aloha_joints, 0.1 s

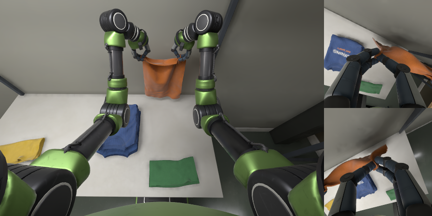R joints -6 46 98 34 -103 133, 702 -99 1264, 29 0 -96, -36 -92 -11, 0, tips 0 -13 144, 12 1 145, -12 0 145. L joints -5 46 97 35 -104 130, 703 105 1265, 29 0 -96, 32 -94 10, 0, tips 0 4 145, 12 -5 147, -12 -3 147. Torso joints 713. Base. Head 0 57. Camera 106 0 1705, 54 0 -84, 0 -100 0
[-0.093, 0.804, 1.696, 0.616, -1.815, 2.274, 0.00, 0.000, 0.004, 0.145, 0.012, -0.005, 0.147, -0.012, -0.003, 0.147, -0.107, 0.794, 1.710, 0.589, -1.790, 2.314, 0.00, 0.000, -0.013, 0.144, 0.012, 0.001, 0.145, -0.012, 0.000, 0.145, 0.713, 0.000, 0.000, 0.000, 0.001, 1.000]

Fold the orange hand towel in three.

[-0.097, 0.796, 1.690, 0.611, -1.802, 2.268, 0.00, 0.000, -0.023, 0.127, 0.012, 0.019, 0.134, -0.012, 0.020, 0.134, -0.101, 0.785, 1.706, 0.592, -1.781, 2.303, 0.00, 0.000, 0.013, 0.130, 0.012, -0.018, 0.134, -0.012, -0.020, 0.133, 0.713, 0.000, 0.000, 0.000, 0.000, 1.000]
